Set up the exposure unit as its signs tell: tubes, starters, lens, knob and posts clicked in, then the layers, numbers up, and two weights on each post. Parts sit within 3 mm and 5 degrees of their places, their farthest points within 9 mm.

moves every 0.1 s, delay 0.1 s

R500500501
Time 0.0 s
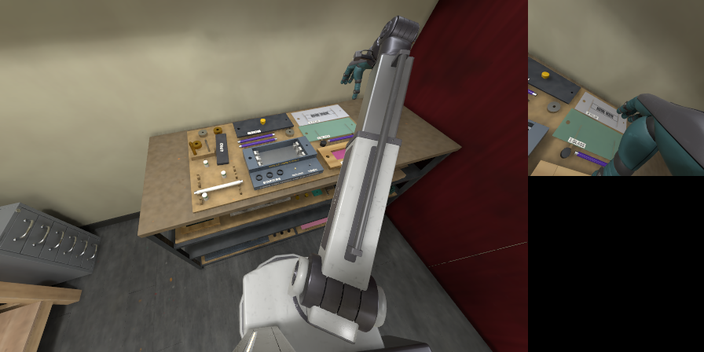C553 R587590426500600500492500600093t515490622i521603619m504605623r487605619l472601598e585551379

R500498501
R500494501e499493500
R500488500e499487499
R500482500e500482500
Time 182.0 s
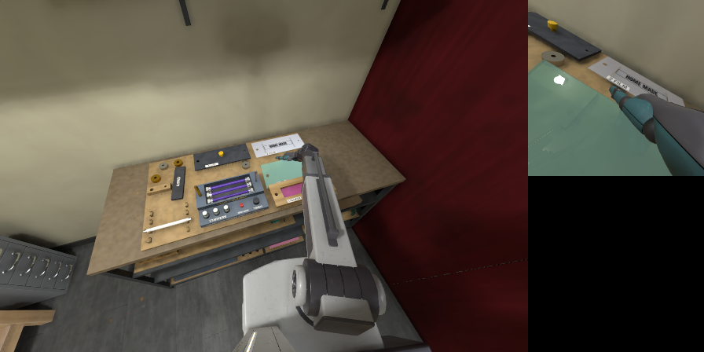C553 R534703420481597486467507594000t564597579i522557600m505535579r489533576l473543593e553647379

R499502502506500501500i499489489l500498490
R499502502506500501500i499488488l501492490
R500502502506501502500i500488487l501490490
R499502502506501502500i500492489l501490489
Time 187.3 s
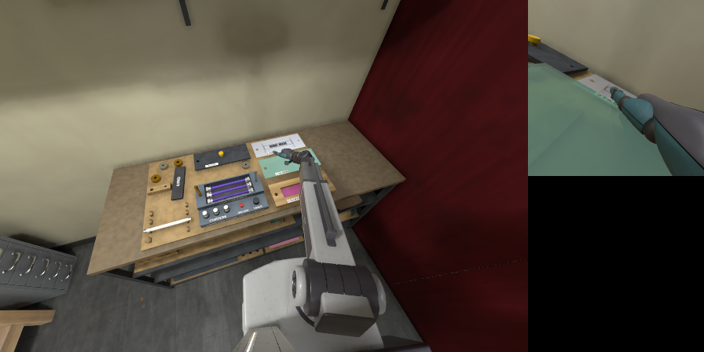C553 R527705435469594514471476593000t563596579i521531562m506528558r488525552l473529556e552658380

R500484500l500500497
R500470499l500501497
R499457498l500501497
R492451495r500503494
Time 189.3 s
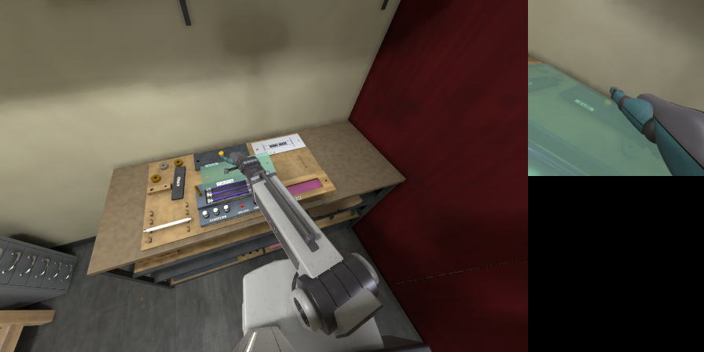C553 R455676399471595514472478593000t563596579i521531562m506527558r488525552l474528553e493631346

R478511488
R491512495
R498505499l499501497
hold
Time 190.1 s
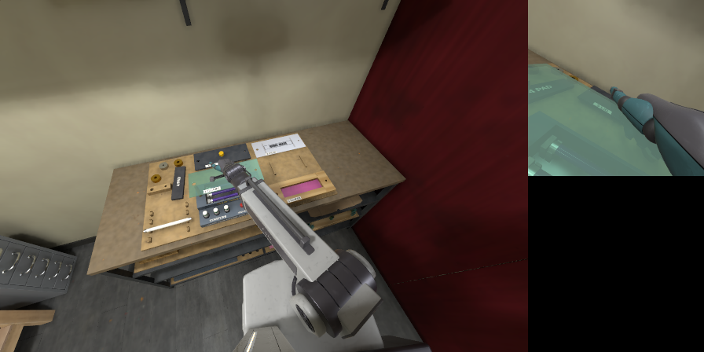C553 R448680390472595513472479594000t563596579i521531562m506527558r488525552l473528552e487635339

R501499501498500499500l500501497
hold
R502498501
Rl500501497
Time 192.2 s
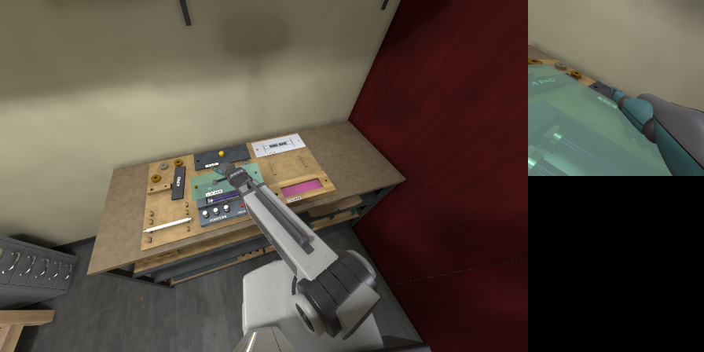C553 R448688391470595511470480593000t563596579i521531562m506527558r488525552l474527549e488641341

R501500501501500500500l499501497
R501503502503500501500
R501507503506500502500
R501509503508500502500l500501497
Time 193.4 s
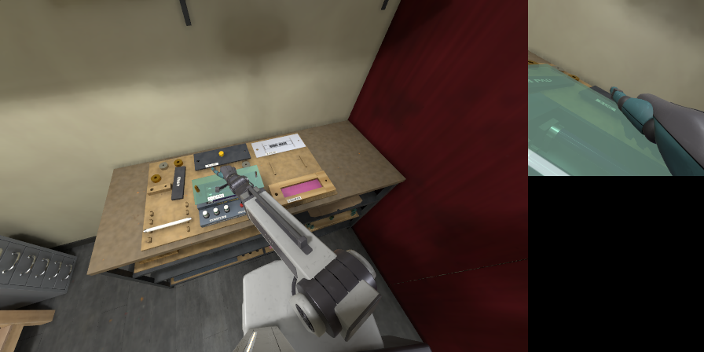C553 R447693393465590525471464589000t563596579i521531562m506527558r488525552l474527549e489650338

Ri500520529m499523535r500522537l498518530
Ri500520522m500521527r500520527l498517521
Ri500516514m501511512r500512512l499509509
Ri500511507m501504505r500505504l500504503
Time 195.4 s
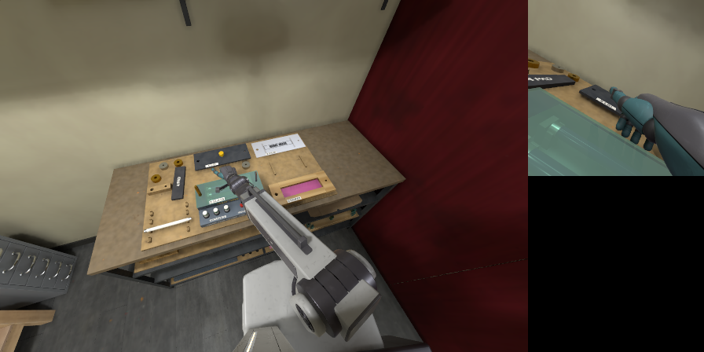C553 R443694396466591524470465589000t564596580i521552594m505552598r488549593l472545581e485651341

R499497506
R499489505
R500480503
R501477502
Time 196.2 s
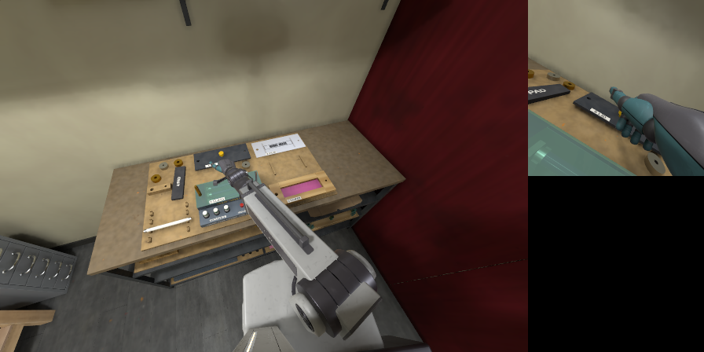C553 R442683398466591524470465589000t564596580i521552594m505552598r488548593l472546582e484642342

hold
hold
hold
R502490502i500503503m500504504r500504503l500503503
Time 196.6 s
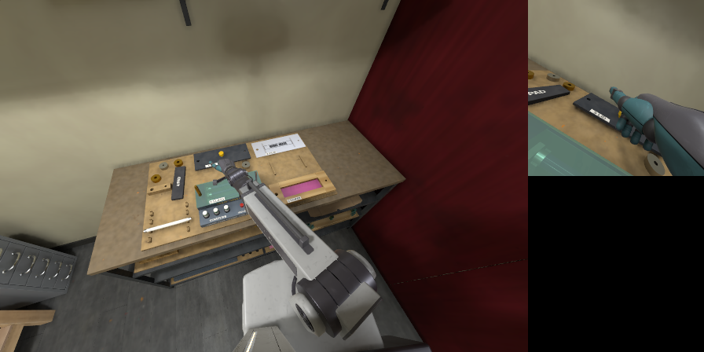C553 R446683395466591525471465589000t564596580i521552594m505552598r488548593l472546582e488642340

R505481505500501499500i501511509m500512510r500511509l499509507
R515485518500501498500m500512509
R526495532500500497500
R532503540500500497500
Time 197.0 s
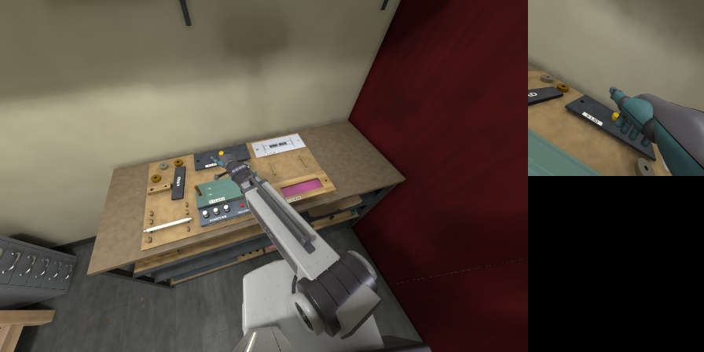C553 R451678401468591525471466589000t564596580i522562602m505562607r488558601l471553588e490637342

R534506541500500497500
R534508541500501497500
R534508542500501497500
R534508541500501497500
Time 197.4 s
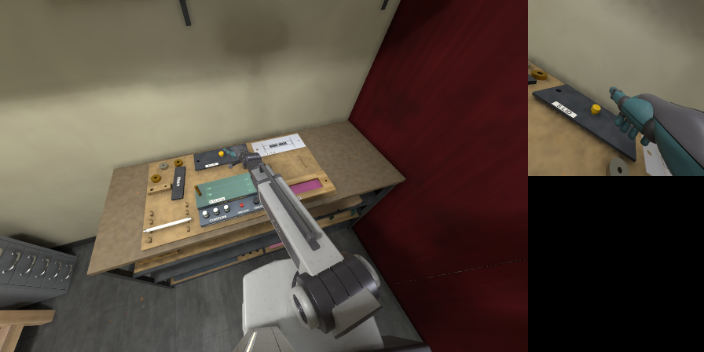C553 R461680420472593524469467589000t564596580i522563602m505564608r488559602l471555589e495638360

R534508541500501497500
R534508541500500496500
R534508541500500496500
R534507541500501497500
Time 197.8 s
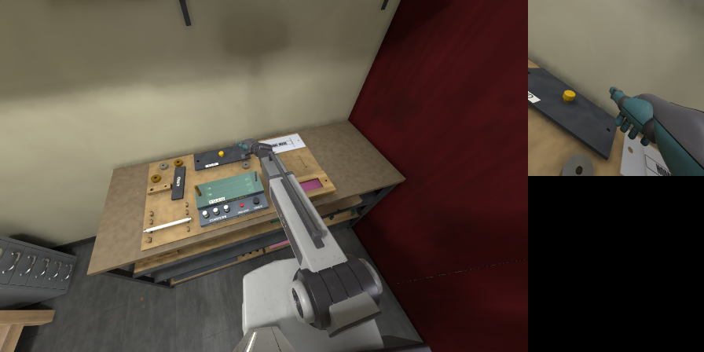C553 R473684435476594524468469590000t564596580i522563602m505564608r488559602l471555589e505640377

R534508540500501497500
R533508540500501497500
R533508540500501497500
R534508541500501496500
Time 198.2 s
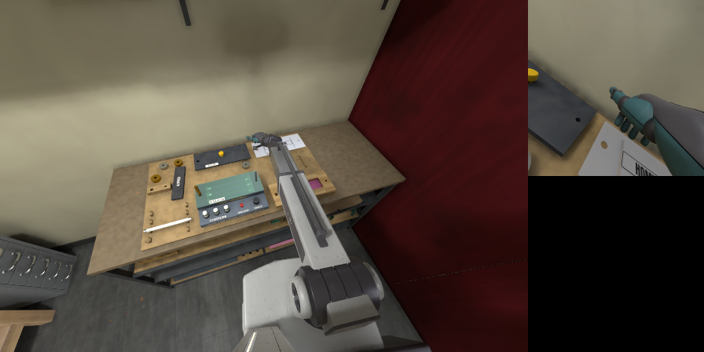C553 R490688455481595523467471590000t564596580i522563602m505564608r488559602l471555589e515643393

R534508541500500496500
R533508540500500497500
R533508540501501497500
R532508539501501497500
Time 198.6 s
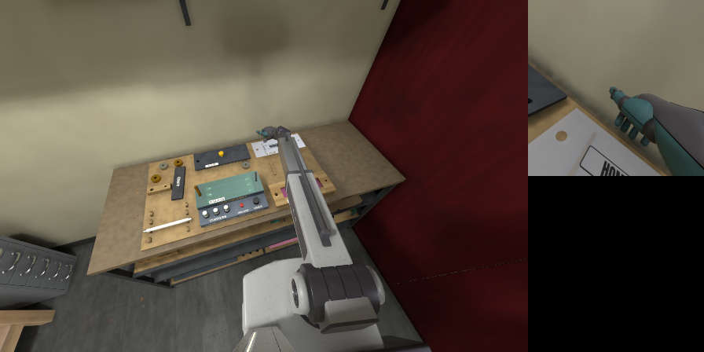C553 R504691468485596523465473590000t564596580i522563602m505564608r488559602l471555589e527645409

R530510536500501497500
R521514525500500497500
R511516513
R504510505
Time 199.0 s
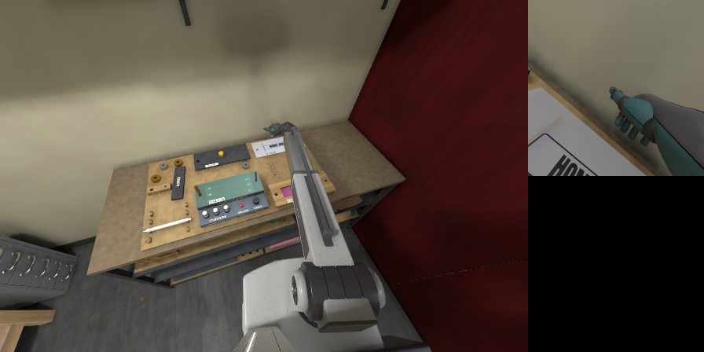C553 R516696483489597523465475590000t564596580i522563602m505564608r488559602l471555589e535649423

R501503501500501499500
hold
hold
hold
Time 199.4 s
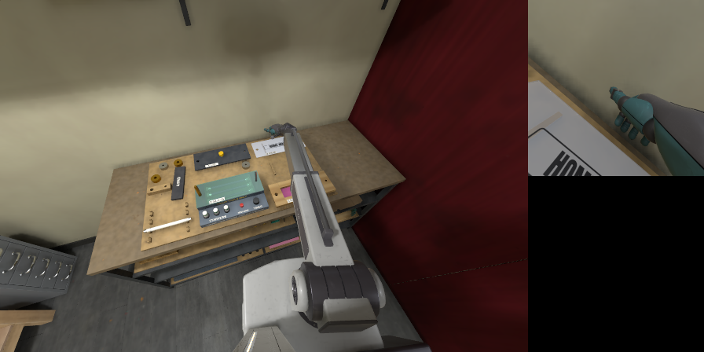C553 R517699484490597523465475590000t564596580i522563602m505564608r488559602l471555589e536652424

hold
hold
R499500500
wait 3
Rl500492502
Rl501492502
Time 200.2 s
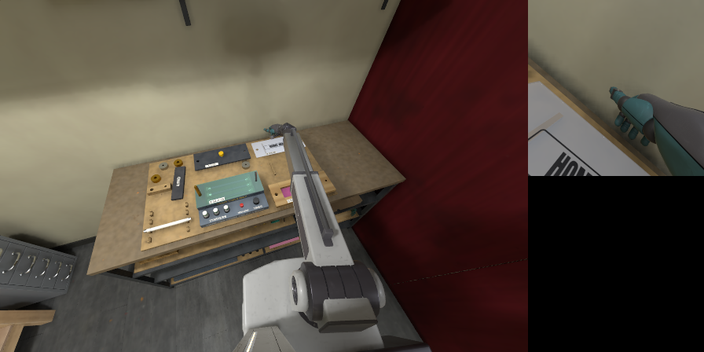C553 R517699484490597523465475590000t564596580i522563602m505564608r488559602l471555589e535652424

Rl501492501
Rl501498503
Rl500501504
Rl500503505
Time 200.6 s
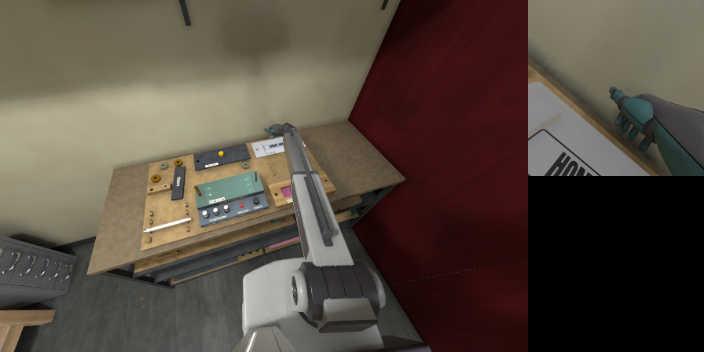C553 R517699484490597523465475590000t564596580i522563602m505564608r488559602l472546591e535652424

Rl500504505
Rl500504504
Rl499505504
Rl499505504
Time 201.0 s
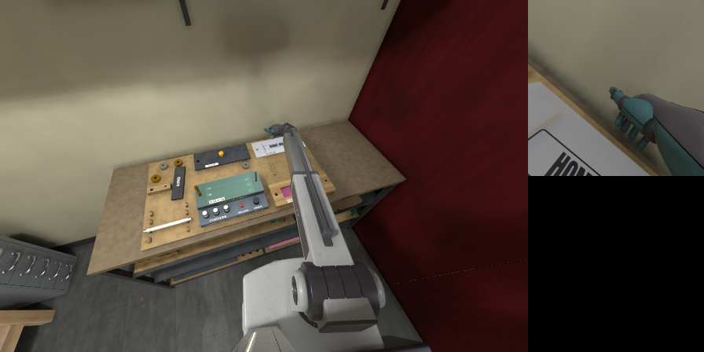C553 R517699484490597523465475590000t564596580i522563602m505564608r488559602l472551598e535652424

Rl499505504
Rl499505503
R501500500l499505503
R501505499l499506503
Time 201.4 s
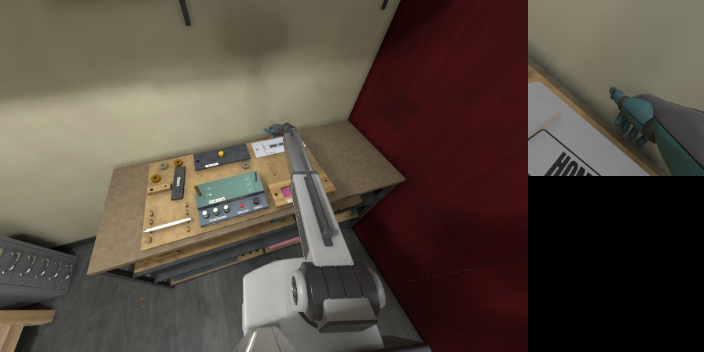C553 R517699484490597523465475590000t564596580i522563602m505564608r488559602l471557602e535652424

R501511499l499505502
R502515499501500500500l499506502
R502515499l499506502
R501512499l499505501
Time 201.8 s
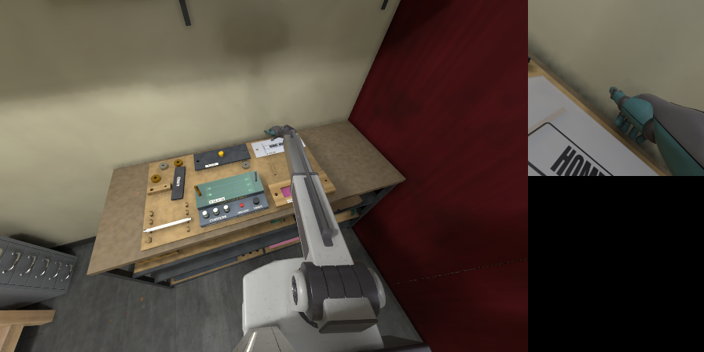C553 R517703483490597524465475590000t564596580i522563602m505564608r488559602l469563605e535655424

R501509499l499506501
R502505495498499499500l499506501
R504501490495499498500
R505499486494500498500l499507500
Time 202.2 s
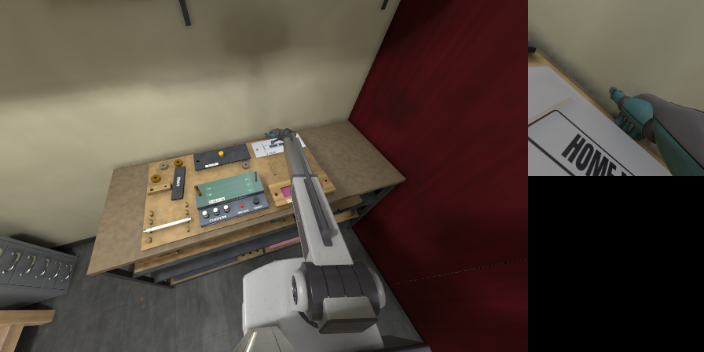C553 R517707482491597523464475590000t564596580i522563603m505564608r488560602l468571607e536658423

R505499485493501498500l499508499
R505499485493500497500
R505498485493500497500
R505498486493500497500
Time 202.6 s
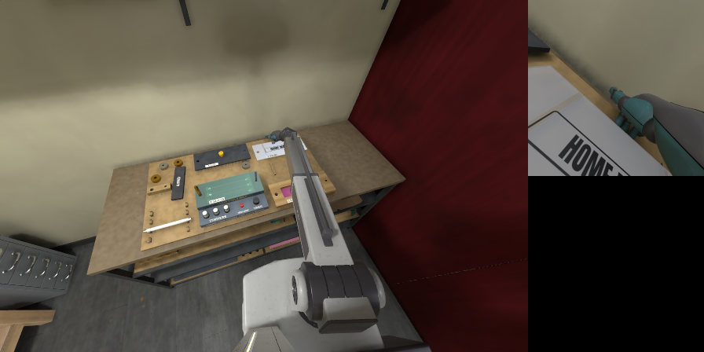C553 R520707476495599514464485592000t564596580i522563603m505564608r488560602l467580607e536655421

R505497488493500497500
R504497490493500498500
R503496492493500498500
hold
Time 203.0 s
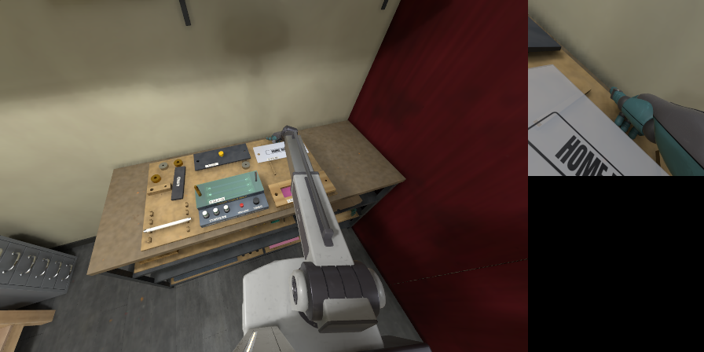C553 R522706470498600503463496593000t564596580i522563603m505564608r488560602l467581606e536651419

R500499501498500499500
hold
hold
R500500501
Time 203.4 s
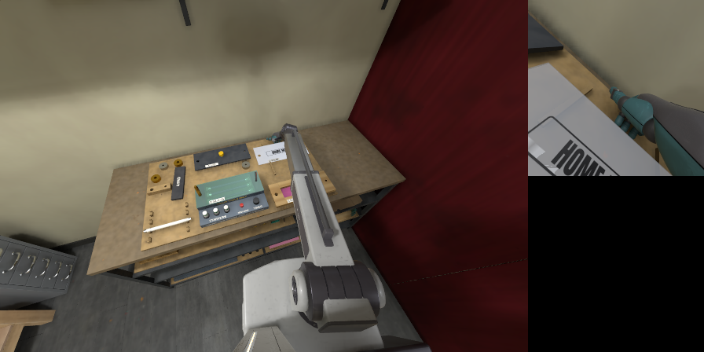C553 R522705469500600499463501593000t564596580i522563603m505564608r488560602l467581606e536649421

hold
hold
R500503499
R501505498500501500500
R502503495500502500500
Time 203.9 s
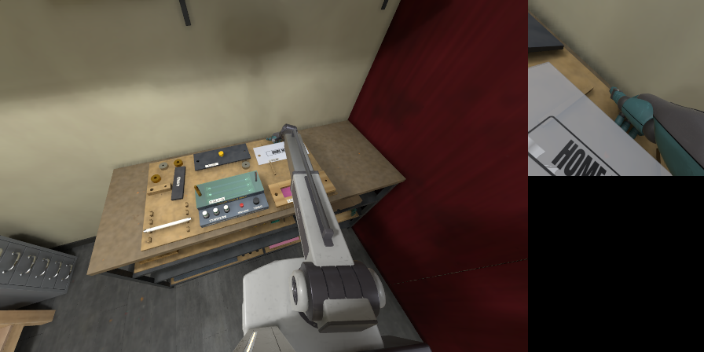C553 R522706469500600499464501593000t564596580i522563603m505564608r488560602l467581606e536650421

R503501492500503500500
R503500490
R503499491499502501500
R503498493497502503500
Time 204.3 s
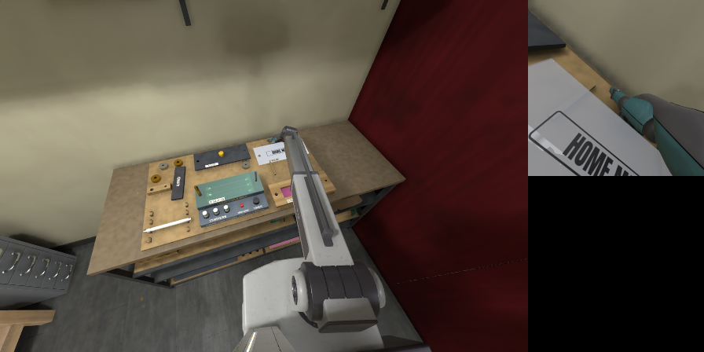C553 R522706466500600499466501594000t564596580i522563603m505564607r488560603l467581606e536650417

R502496496494501506500
R502493497493501508500
R503492496492502509500
R503493496493502508500
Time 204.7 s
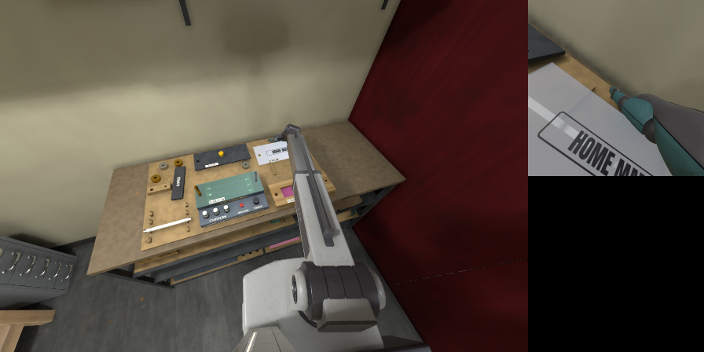C553 R523704463491599491468506595000t564596580i522564603m505564608r488560602l467581606e539648418

R502496497495501507500l500498500
R502498498l500495501
Rl500494501
Rl500491502
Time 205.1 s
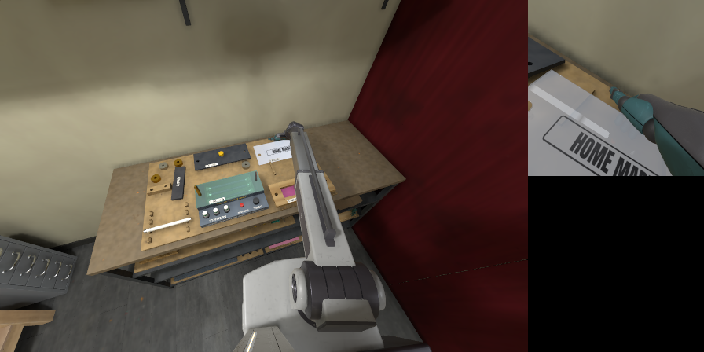C553 R523702462484597485468510594000t564596580i523565603m505564608r488560602l467581606e543647420

Rl500488502
Ri499491502m500490502r500491502l499488501
Ri499491502m500489502r500489499l498482501
Rm500484487r501485487
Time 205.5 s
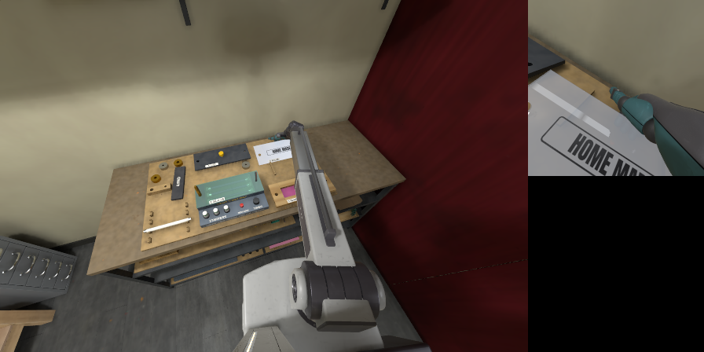C553 R523702462484597484468510594000t564596580i522560604m505560609r488556604l467575607e543646421

R502501496500502501500i500496500m500484486r502485486
Ri500497500m500485485r502487485
R503503495i500497500m500489484r501489485
Rm500490483r501491484l500494499
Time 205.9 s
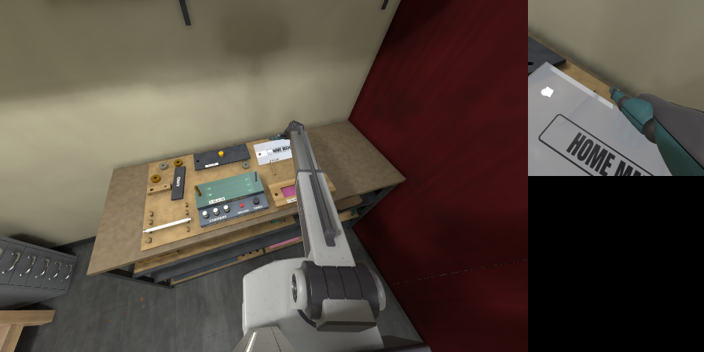C553 R523702462484597484467510594000t564596580i522554605m505541595r490538589l466562608e543646421

Rm501491484r501492486l501492499
Rm501492488r501493488l502491498
Rm501493488r501494487l502493499
Rm501494487r501495485l501496499
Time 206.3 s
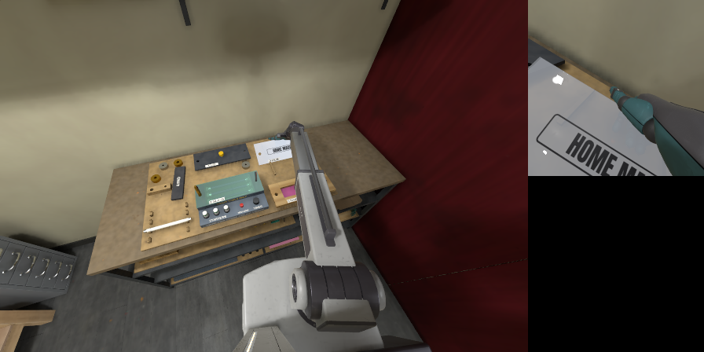C553 R523702462482597484469510594000t564596579i522552605m506531579r491530576l467553607e543647420

Rm500495485r501496484
Rm500497483r501498483
Ri500506495m499502494r499502494l499506500
R502500498502501499500i500499489m499508504r498507504l500512494
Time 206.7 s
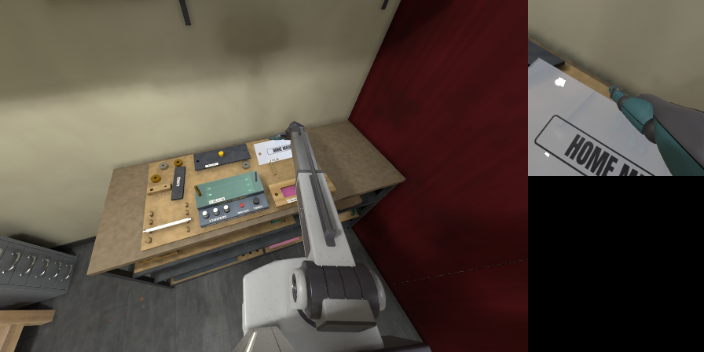C553 R523703462481597484468509594000t566595579i522552605m506528576r492528573l468551606e544647420

R501501499504501500500i500498489l502512488
R501503500506501500500i500492489
R500504501506500501500i500489488l502500491
R499503502506500502500i500488487l501492493
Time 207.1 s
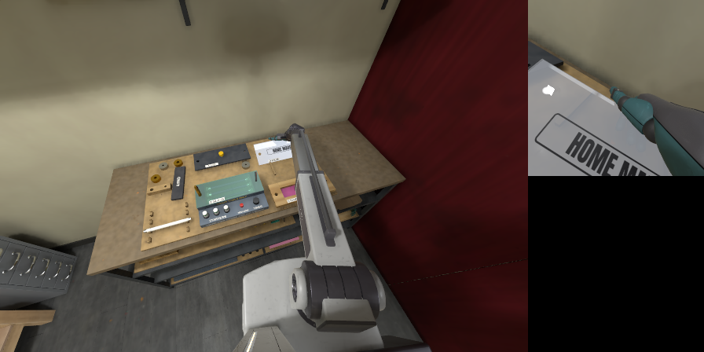C553 R523703463480598490469503595000t564596579i522549592m505536581r490535577l469563595e544648418

R499503503506500502500i500490488l501490494
R499502502506500502500l501490494
R499502502506500502500i500500499l502491493
R499503502506500502500i500501501l502491492
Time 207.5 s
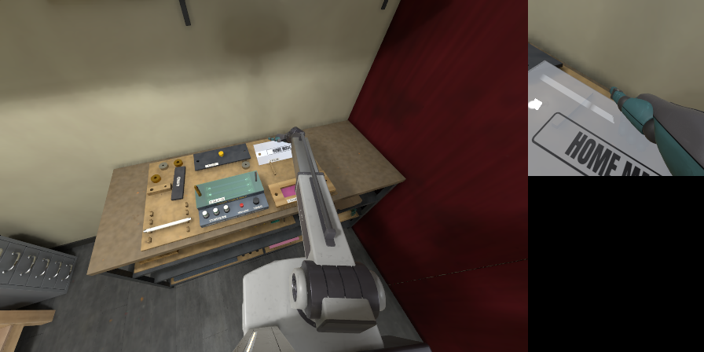C553 R522704464478597497469496595000t564596580i522539580m505537581r490535577l470553589e545652416

R499503503506500502500l501491491
R499502503506500502500l501490490
R498502502506500502500l501490489
R498502502506500502500i500501501m500501501r499501501l500501500
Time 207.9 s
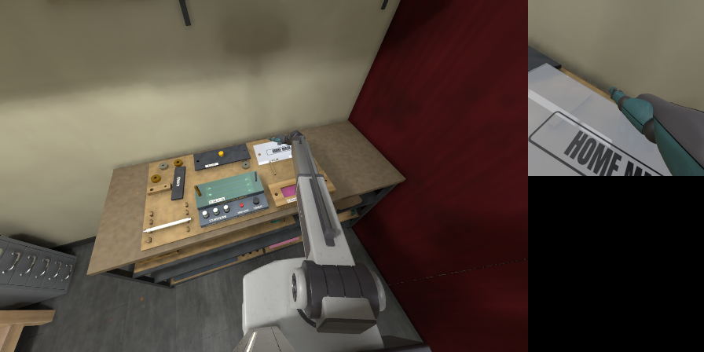C553 R521705465475597506469486594000t564596580i522540582m505537581r490535577l472542578e545655414

R499502502506500502500t499501500i500500499m500500499r499500500l500500499
R500503502506501503500t497501499i500499497m500500497r500500498l500500499
R499502503506501503500t496502499i500499495m500499495r500500496l500499498
R499502503505500502500t496502499i500498494m500499493r500499495l500499498
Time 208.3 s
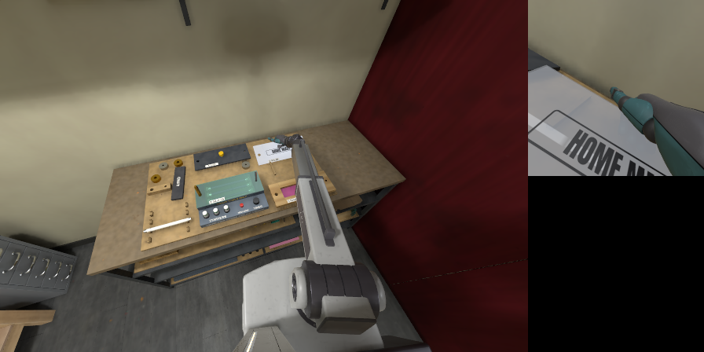C553 R520707467471595515470476592000t562597579i522540581m505537579r489535576l473539574e546659411

R499502502505500502500t495502499i500499494m500499494r500499495l500499498
R499502502506500503500t495502499i500498492m500499491r500499493l500499497
R499502503506500503500i500499492m500500491r500499493l500499497
R499502503506500502500t497501500i500499492m500500491r500500493l500499497
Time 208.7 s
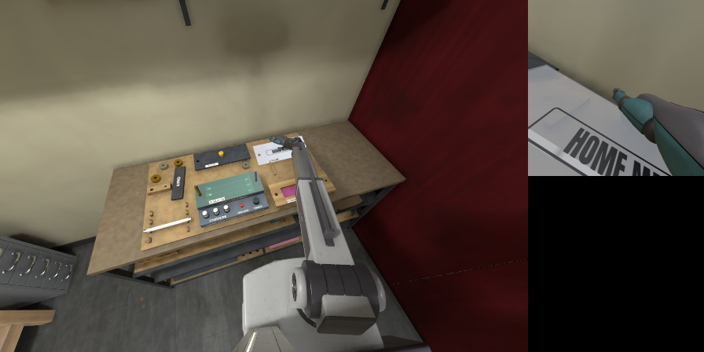C553 R520707468468592523470468590000t556599578i521538575m505534573r489533571l473538572e546663410

R499501502506501502500t498501500i500499492m501500491r500500493l500499497
R499501502506501503500r500500493l500499497
R499502502505500503500i501500492m500501491l500499497
R499502502505500503500i501500492m500501491r500500493l500499497
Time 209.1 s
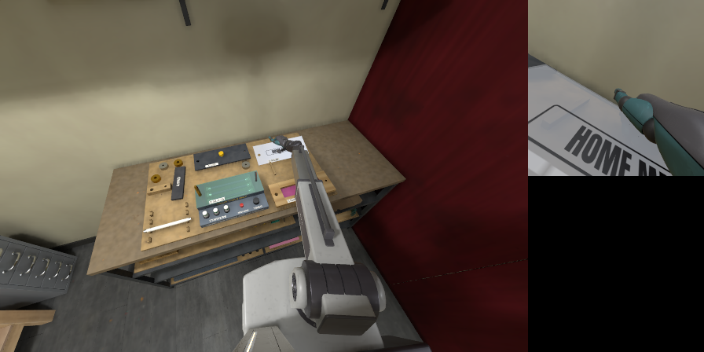C553 R519708470466589530472460587000t554600578i521536571m505532568r489531567l473537569e546667408

R499501502506500503500r499500493l500499497
R499501502506500502500i500500492m500501492l500499497
R500501502506501502500i500500492m500501492r499501493l500499497
R500501501m500502492r500501493l500499497
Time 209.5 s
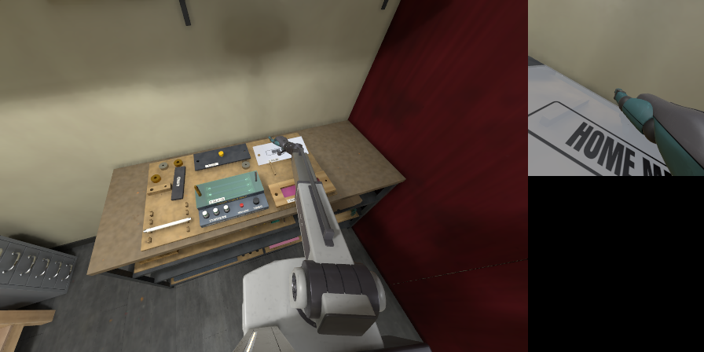C553 R518709471463586536473453584000t554600578i522534568m505530564r489529563l473536567e546671408

R500500500501500501500i500501492m500502492r500501493l500499497
Ri500501492m500502492r500501493l500499497
Rr500501493l500500497
Rr500501493l500500497
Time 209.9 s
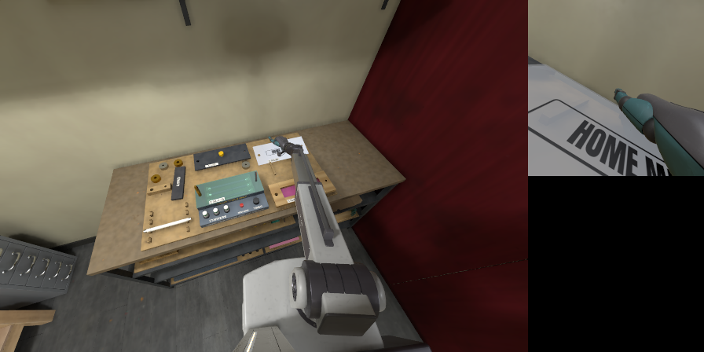C553 R518709471462584539473450582000t554600578i521531564m505528559r489527559l473534565e546672407

R500500502498500500500i501502494r500502493l500500497
R499501506496500500500r500502493
R498502509495501499500r500502493l500500497
R497502510495500498500i500502496m500503496l500500497
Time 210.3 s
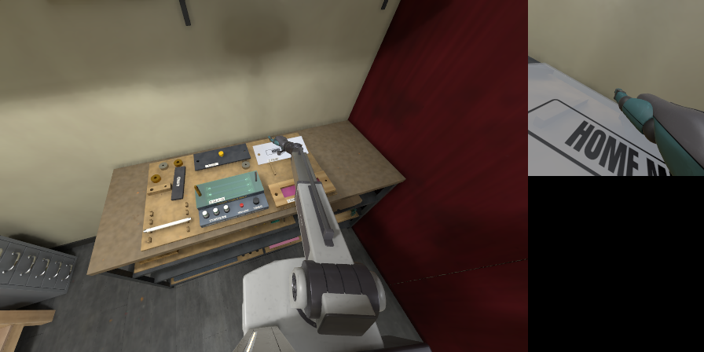C553 R518709473463585536473453584000t554600578i522531562m505527558r489526555l473533564e546672410

R497501509494500498500t499500499i500502497m500502497r499501495
R497498508492500498500i500501498m500502499r500501500l500501500
R498492506490500497500
R500488504488500496500i501502497m500502497r500502495l500500497
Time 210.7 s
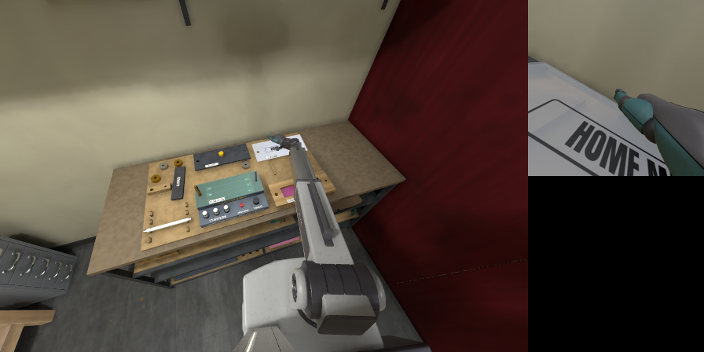C553 R516710477465590527472463588000t553600577i521531562m505528558r489525553l473533563e544669416

R501488502489500497500l500499497
R501490501492500497500t501500501
Rl500500498
Rl500500498
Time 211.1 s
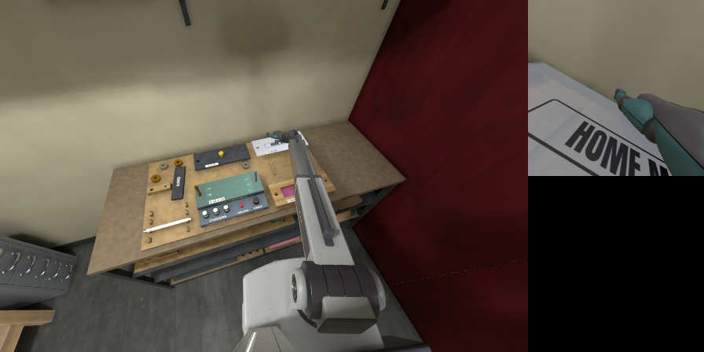C553 R516706477470594514470476592000t554600577i522531562m505527557r489525551l473532562e543660421

Rr500501496
Ri500501498m500502499r500501500l500501500
R500498500
R500490500m500502498r500501498l500500498
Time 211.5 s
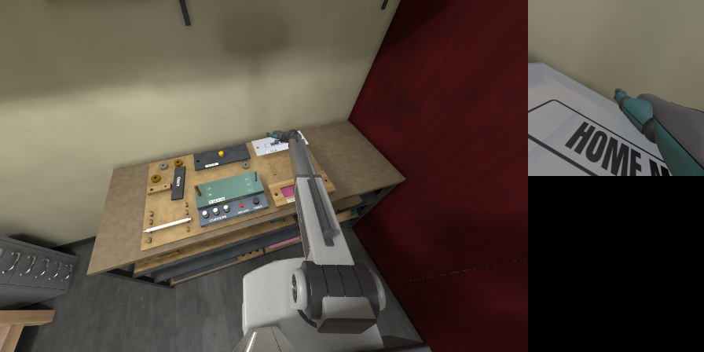C553 R516706477470594514470476592000t554600578i522530562m505527558r489525552l473532562e542659421

R498482497i500501499m500501500r500501501l500501500
R489478485499500500500m500502499r500501500
R478478473i500501498l499500500
R471481464i500501497m500501496r500501497l500500498
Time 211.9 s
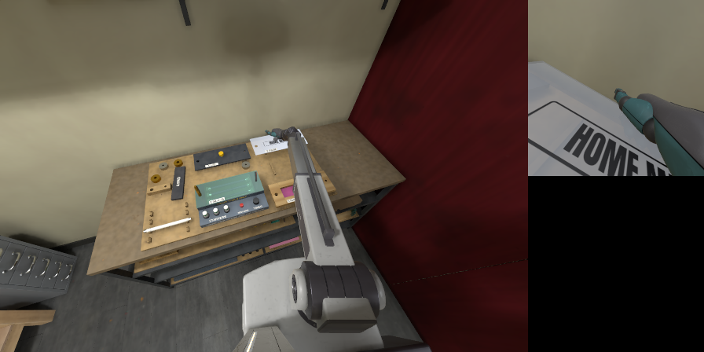C553 R514700474470594514470477593000t554600578i522531563m505528559r489525554l474533563e541654418

R469485461m500502497r500502499l500500499
R468486460m500502497r500502498
R468487460i500502496m500502496r500502498l500500499
R468487460499500500500t501499500
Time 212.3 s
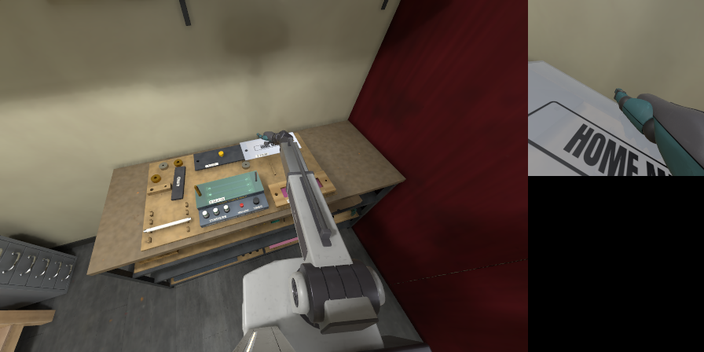C553 R501692458470594514470477593000t554600578i522531562m505528559r489526554l473532562e529647402

R468487461t502499500m500503495r500502492l500499496
R468487460499500500500m500503495
R468487460t502499501
R468487461l500500497
